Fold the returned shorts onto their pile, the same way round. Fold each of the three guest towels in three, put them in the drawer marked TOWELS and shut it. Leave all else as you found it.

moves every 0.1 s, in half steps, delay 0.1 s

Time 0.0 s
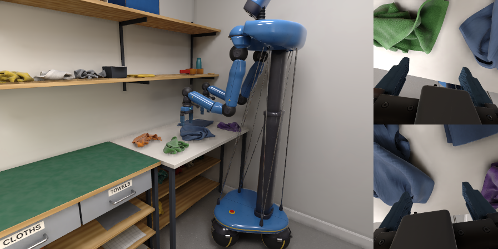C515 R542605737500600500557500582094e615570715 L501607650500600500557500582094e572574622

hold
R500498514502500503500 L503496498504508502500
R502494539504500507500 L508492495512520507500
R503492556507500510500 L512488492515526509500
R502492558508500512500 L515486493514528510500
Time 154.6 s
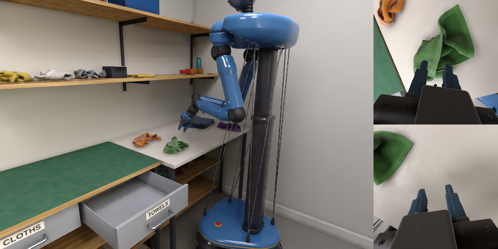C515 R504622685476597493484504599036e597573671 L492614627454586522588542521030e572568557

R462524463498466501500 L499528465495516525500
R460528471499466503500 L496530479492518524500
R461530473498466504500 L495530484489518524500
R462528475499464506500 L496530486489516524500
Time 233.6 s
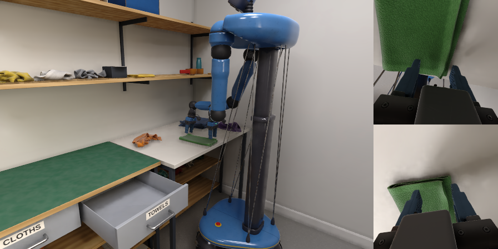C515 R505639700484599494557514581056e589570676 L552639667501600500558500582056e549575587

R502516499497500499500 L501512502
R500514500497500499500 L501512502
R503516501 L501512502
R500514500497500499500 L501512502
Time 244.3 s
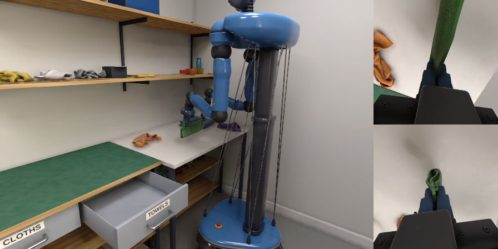C515 R533611695481597514576524440011e618575663 L498611650481597514576524440009e550575577

B477525501
B474529501
B471532500
B469534500
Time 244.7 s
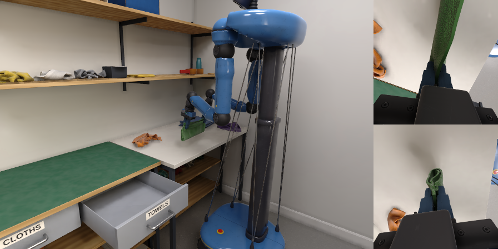C515 R534611678481597515576524440011e619575648 L499611633481597514576524440009e551575562

B468536500
B467537500
B467537500
B467536501
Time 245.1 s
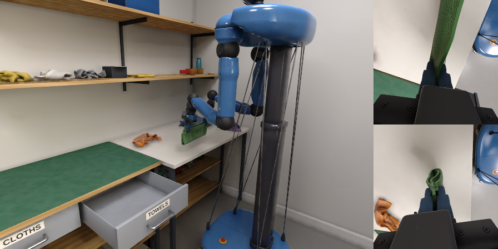C515 R536611656481597515576524440011e620575627 L500611611481597514576524440009e553575541

B468534501
B470532500
B473530500
B477527500
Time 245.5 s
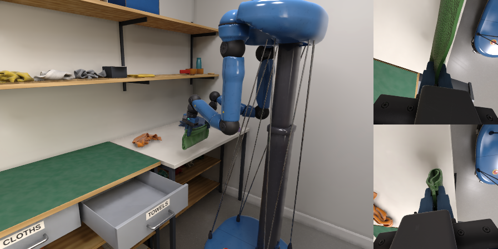C515 R537611635481597515576524440011e622575606 L502611591481597515576524440009e555575520

B480523501
B484518500
B488513500
B493507500
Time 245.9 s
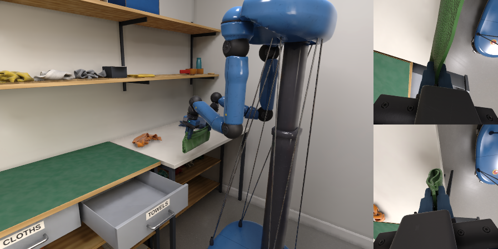C515 R538610622481597515577524440011e623575592 L503611577481597515576524440009e556575506

B497503500
B500503500
B500508500
B499514500
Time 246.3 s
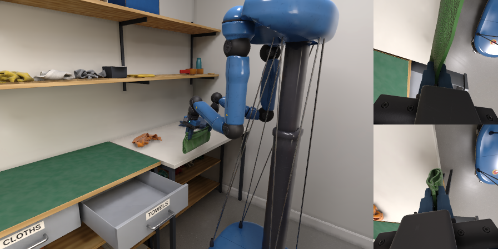C515 R538611621481597514577524440011e623575589 L503611576481597514576524440009e556575502

B498520500
B498526500
B498531500
B497535501
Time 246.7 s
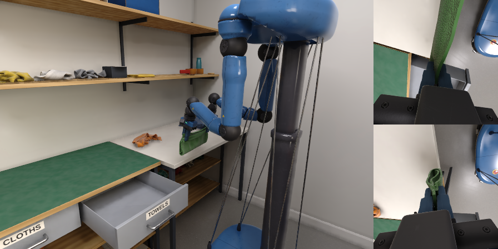C515 R532611613481597515577524440011e618575582 L497611568481597514576524440009e551575496

B497539501
B497542500
B498546500
B497549500
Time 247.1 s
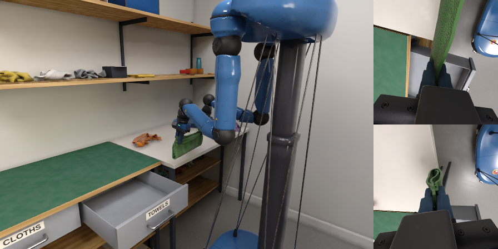C515 R522611598481597514577524440011e608575568 L487611553481597514576524440009e542575481

B496552500
B496554500
B497555500
B497556500
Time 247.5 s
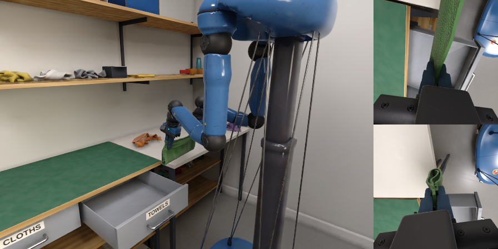C515 R509611578481597515577524440011e595575549 L474611533481597514576524440009e529575462

B496557501
B496557501
B496556500
B496554500
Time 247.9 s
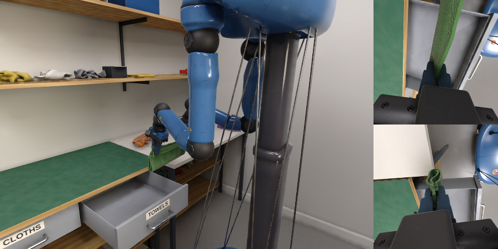C515 R494611557481597515577524441011e581575528 L460611512481597514577524440009e515575441

B496552500
B497550500
B497548500
B497545500
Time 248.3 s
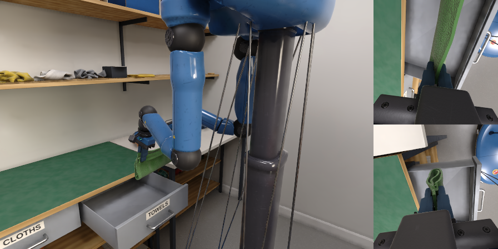C515 R482611537481597515577524441011e568575508 L447611492481597514577524440009e501575421

B497541500
B498536501
B498532501
B498527500
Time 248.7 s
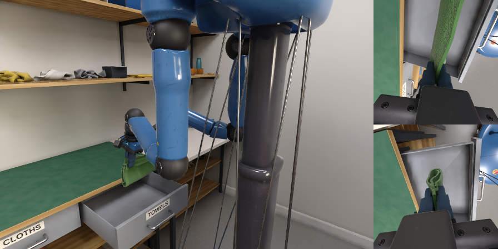C515 R471611522481597515577524441011e558575493 L437611477481597515577524440009e491575406

B498522500
B499517500
B499512500
B500506500
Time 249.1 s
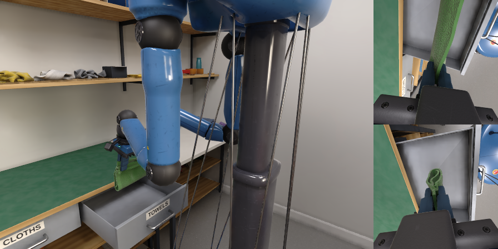C515 R466611515481597515577524441011e552575484 L432611470481597515577524440009e485575397

hold
hold
hold
hold
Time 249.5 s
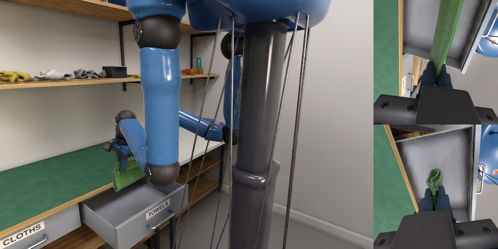C515 R466611514481597514577524441011e551575483 L431611469481597514577524440009e485575396

hold
hold
R483520514501502502500 L481520515501500502500
R467542531502502503500 L466542532502502503500
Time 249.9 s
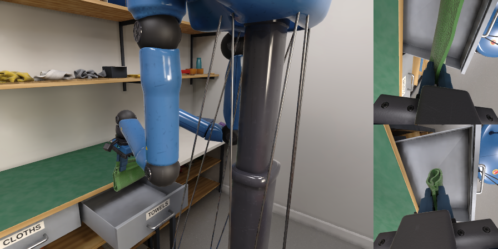C515 R466611514481597515577524441011e551575483 L431611469481597515577524441009e485575396

R460550538502502503500 L460550541502502503500
R458550539503502505500 L458550542505502504500
R459548536505504504500 L458550539505502504500
R461548532505504504500 L461550535503502505500
